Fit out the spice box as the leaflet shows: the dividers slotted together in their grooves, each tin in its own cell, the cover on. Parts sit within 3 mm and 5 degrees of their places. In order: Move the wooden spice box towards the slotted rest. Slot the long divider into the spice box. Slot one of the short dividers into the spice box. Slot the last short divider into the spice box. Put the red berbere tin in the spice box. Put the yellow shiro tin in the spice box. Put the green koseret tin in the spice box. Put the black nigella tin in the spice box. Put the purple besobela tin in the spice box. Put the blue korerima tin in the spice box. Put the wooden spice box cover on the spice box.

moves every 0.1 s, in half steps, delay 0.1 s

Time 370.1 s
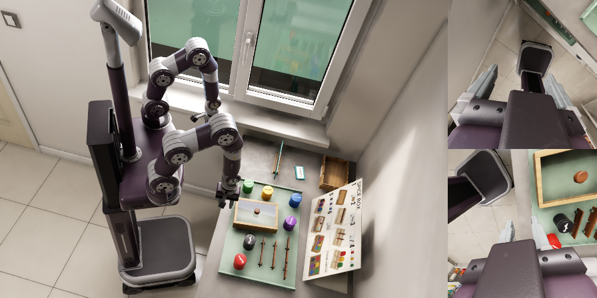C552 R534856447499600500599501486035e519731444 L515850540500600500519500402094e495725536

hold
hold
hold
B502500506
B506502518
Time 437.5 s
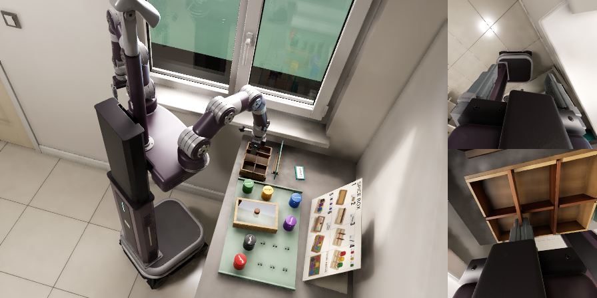C552 R575885546499600501474500403004e551768521 L405849599500600500588500548094e415725581

R499508498
R498508497
R499508498
R499510498
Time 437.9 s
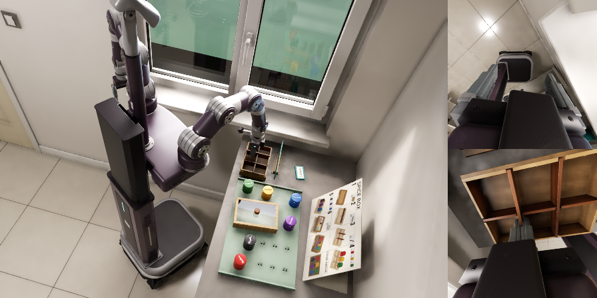C552 R574887546500600500474500403004e550769522 L405849599500600500588500548094e415725581

R499508498
R499508498
R499506498
R499506498
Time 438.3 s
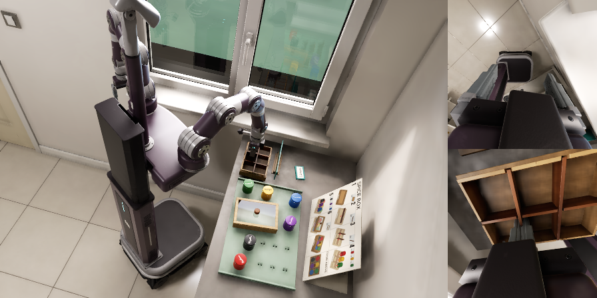C552 R574889546500600500474500403004e550771522 L405849599500600500588500548094e415725581

R499498498
hold
hold
hold
